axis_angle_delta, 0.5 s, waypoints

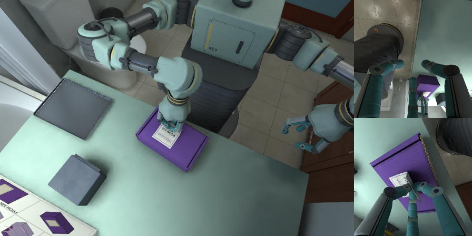R 467 -72 98, 20 -4 -98, -37 92 -11, 0, tips 0 -6 147, 7 5 147, -7 4 147. L 380 291 182, 5 -19 -98, 84 55 -6, 44, tips 0 30 147, 26 -16 147, -26 -15 146. Base. Camera 702 17 745, -38 -11 -92, -37 93 4

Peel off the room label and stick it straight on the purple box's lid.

right position: 0.3 0.0 -0.9; rotation: 0.24 0.94 -0.25 13.0; gripper: 0.7; thumb: 0.0 -0.4 0.0; index: 0.4 0.2 0.0; middle: -0.4 0.2 0.0
left position: 0.0 0.0 0.0; rotation: -0.27 -0.34 -0.90 0.1; gripper: 4.5; thumb: 0.0 0.0 0.0; index: 0.0 0.0 0.0; middle: -0.1 0.0 0.0
base: 0.0 0.0 0.0
